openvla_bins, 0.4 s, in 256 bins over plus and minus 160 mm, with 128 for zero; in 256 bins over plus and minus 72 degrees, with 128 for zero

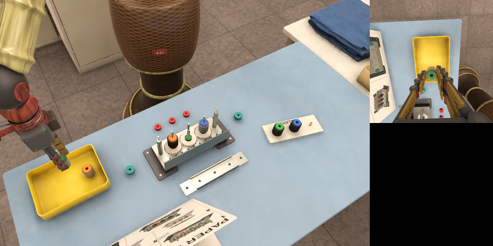R -321 92 752, 1 56 83, -51 -71 49, 30. Base. Camera 817, 0 -57 -82

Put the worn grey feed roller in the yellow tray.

123 148 153 128 128 128 43 128 128 128
